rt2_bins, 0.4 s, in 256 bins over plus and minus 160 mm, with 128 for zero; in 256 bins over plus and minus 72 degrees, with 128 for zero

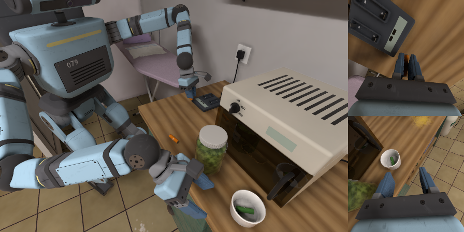R 869 -313 138, 82 8 -57, 10 -100 0, 59. L 632 174 72, 23 3 -97, -18 -98 -7, 13. Camera 896 -491 525, -37 67 -64, 88 48 -1

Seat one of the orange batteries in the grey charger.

0 128 128 128 128 128 128 94 138 147 135 138 103 179 254
